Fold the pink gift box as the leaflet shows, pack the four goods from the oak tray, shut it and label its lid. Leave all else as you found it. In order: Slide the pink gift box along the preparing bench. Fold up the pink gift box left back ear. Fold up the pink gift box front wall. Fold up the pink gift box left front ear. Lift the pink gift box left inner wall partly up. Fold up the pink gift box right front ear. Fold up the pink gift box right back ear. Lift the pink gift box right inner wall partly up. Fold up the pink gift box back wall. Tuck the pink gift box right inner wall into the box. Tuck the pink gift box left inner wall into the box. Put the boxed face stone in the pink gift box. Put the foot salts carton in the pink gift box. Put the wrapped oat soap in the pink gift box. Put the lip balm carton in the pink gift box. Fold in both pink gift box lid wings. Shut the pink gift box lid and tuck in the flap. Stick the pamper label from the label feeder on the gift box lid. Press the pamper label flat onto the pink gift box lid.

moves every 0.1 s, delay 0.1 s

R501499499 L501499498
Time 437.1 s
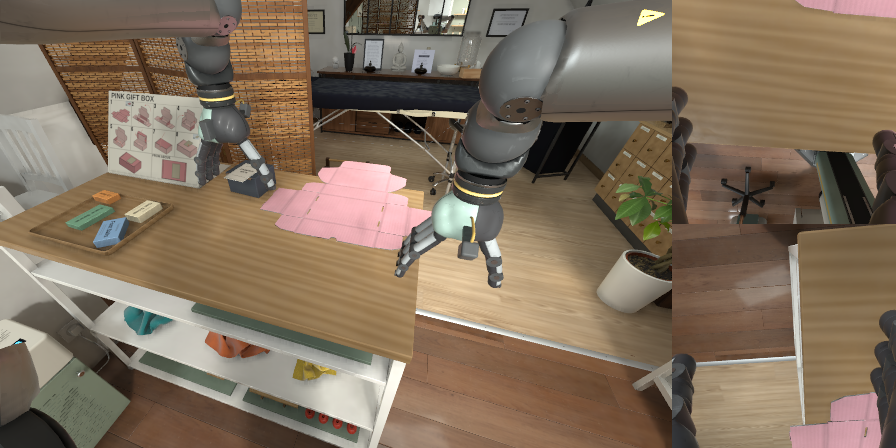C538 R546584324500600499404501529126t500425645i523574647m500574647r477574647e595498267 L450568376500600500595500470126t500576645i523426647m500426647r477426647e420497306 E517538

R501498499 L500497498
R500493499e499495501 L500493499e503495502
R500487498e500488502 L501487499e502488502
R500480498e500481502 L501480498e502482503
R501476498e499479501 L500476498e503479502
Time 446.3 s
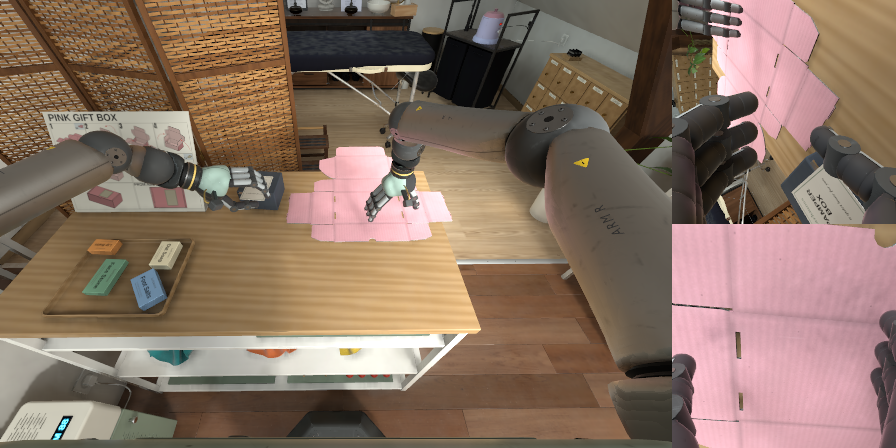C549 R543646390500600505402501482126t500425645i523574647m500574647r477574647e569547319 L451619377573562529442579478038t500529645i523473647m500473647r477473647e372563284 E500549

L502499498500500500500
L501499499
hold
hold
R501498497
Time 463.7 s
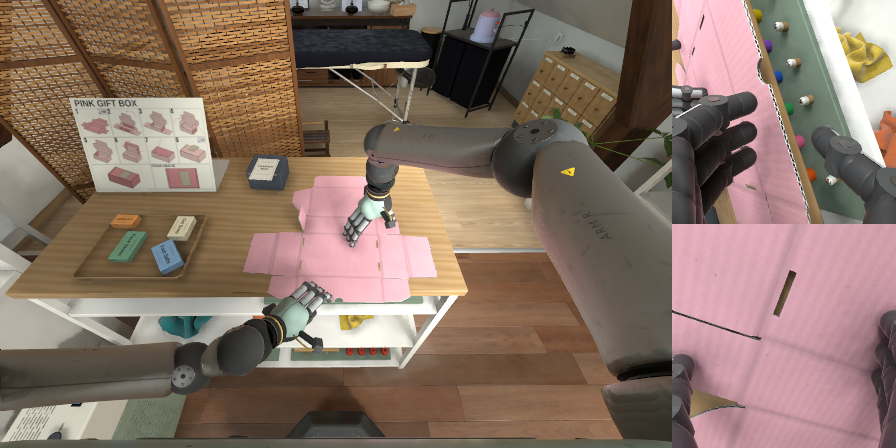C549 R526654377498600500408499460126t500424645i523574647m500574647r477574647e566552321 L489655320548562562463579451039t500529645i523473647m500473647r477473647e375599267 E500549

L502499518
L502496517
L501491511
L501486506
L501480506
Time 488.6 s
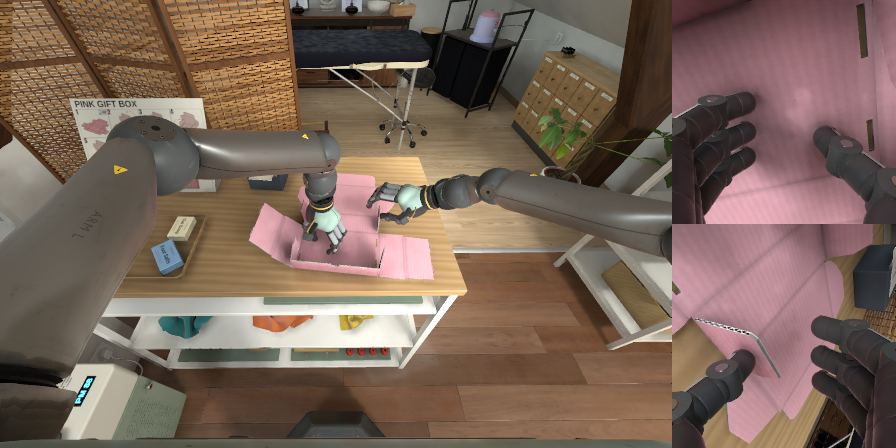C549 R530638385431562538446421530040t500470645i523528646m500527647r477528647e618566297 L493654367501600500411501546041t500531645i523472647m500472647r477472647e442551322 E500549

R475517504t500502500
R481522503 Lt500500501
R488515501
R501488500t500500499e502491501
R513464497 Li500498501
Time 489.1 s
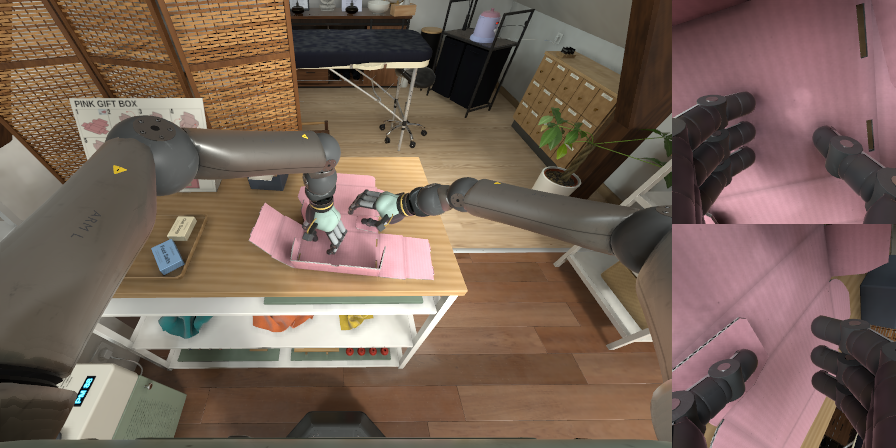C549 R518646387431562538446422530038t500472645i523528646m500527647r477528647e611572302 L493654367501600500411501546041t500530645i523471647m500472647r477471647e443551322 E500549

R523456492500499500500 Lr500495501
R530466484t500499500
R537481474500497500500 Lm500496501
R542494465499495500500
R543500461499495500500e531491461 Li500499501
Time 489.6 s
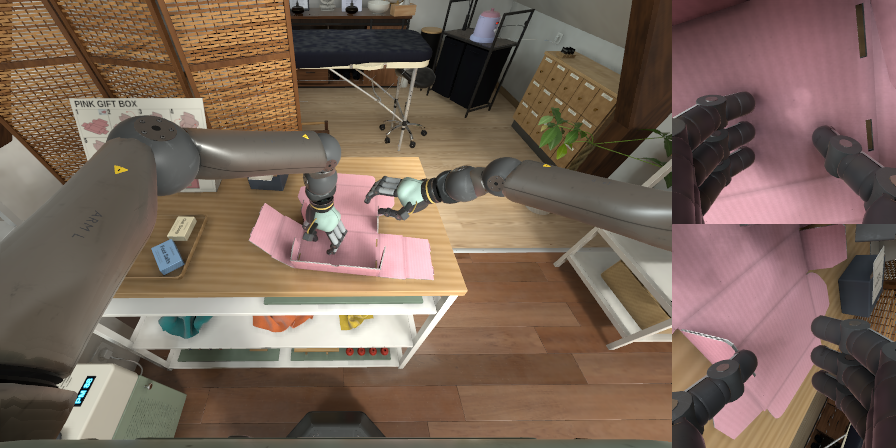C549 R531629380431562537445422528038t500471645i523528646m500527647r477528647e624562292 L493654367501600500411500546041t500530645i523471647m500471647r477471647e443551322 E500549

R543501461500495501500 Lt500499500m500497502r500496502
R542502462500495501500
R541508465499496500500
R538521475499497499500 Lt500499500
R534533485 Li500499501
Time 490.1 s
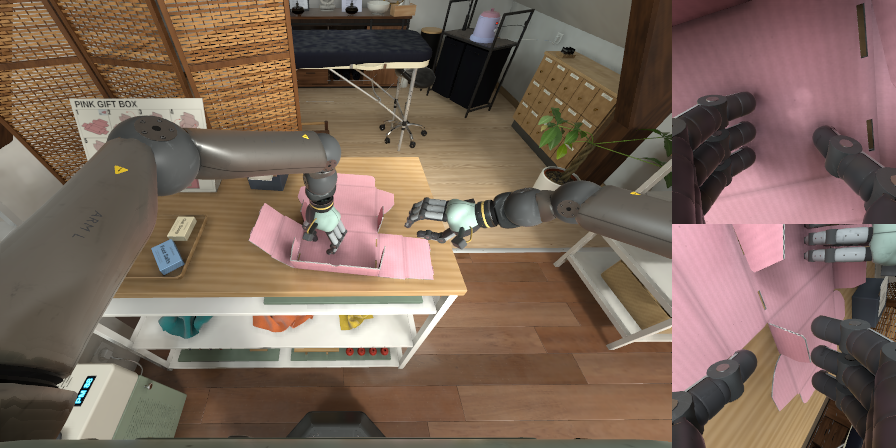C549 R555630359428562531443421524039t500471645i523528646m500527647r477528647e638559270 L493654367501600500411501546041t500530645i523472647m500472647r477472647e442551322 E500549

R529540493500499500500
R522539497500499500500
R512530499
R503518500 Lt500498499
R499507501
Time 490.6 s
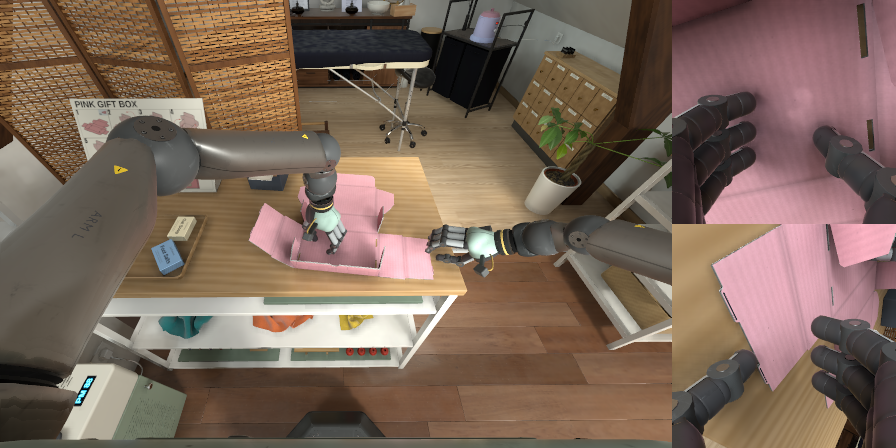C549 R568649354427562529443421523039t500471645i523528646m500527647r477528647e639564267 L493654367501600500411501546041t500530645i523472647m500472647r477472647e442551322 E500549

R499503500 Lm500496501
Rt500497501 Lt500498500r500495501
hold
R497501501t500495501
R491501504e497499507
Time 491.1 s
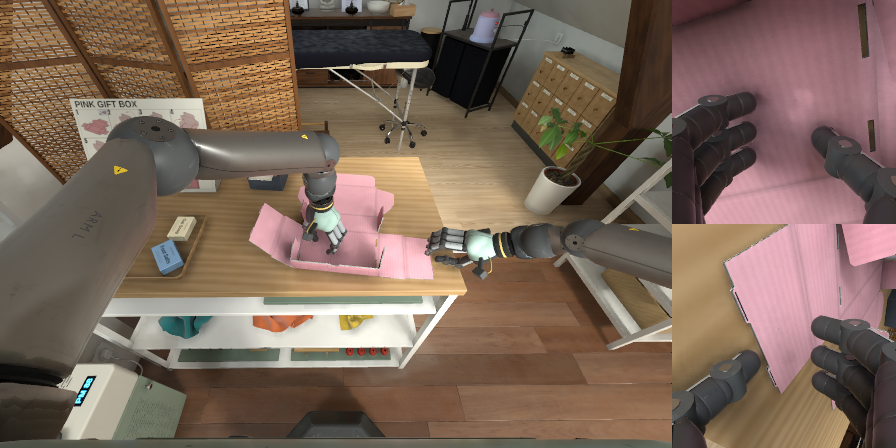C549 R569650354427562529442422523036t500474644i523528646m500527647r477528647e639564268 L493654367501600500411501546039t500529644i523472646m500472646r477472646e442551322 E500549

R487500505t500494501e496499509
R487501504
R489499502t500494502
R492494501t500494502
R492488501t500495502 Lt500500501
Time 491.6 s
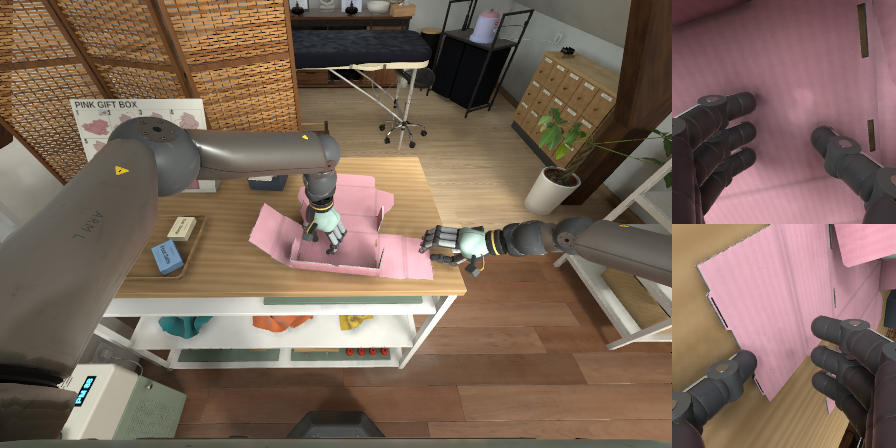C549 R565650356428563530442422523040t500470645i523528646m500527647r477528647e637564270 L493654367501600500411501546039t500529645i523472646m500472646r477472646e442551322 E500549

R491482501
R490476501t500502500
R486469501t500505499 Lr500495502
R481463502t500507499
R475461503t500508499
